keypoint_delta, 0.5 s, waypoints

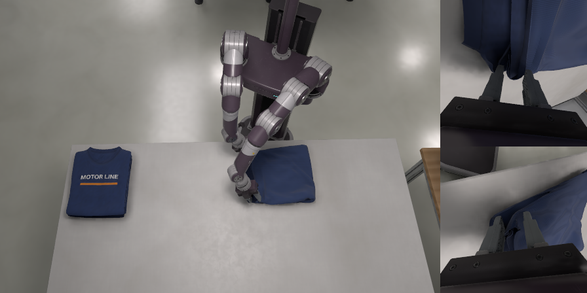R 147 1690 779, 51 86 1, 86 -51 1, 35. L 152 1689 530, 42 87 -24, 90 -43 1, 35. Base. Camera 1732, -1 90 43, 100 1 0

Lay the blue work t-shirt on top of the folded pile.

R486487500479508499491511499 L486487499491509500479505500 B500500500
